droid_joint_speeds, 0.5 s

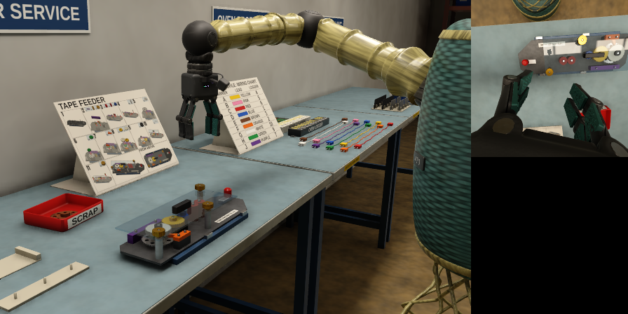R joints 117 54 69 112 105 86 103, 677 -252 229, 0 0 -100, 75 67 0, 70. Torso joints 619. Base. Camera 550 985 488, 3 -97 -25, -100 -3 2

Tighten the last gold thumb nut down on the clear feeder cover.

done
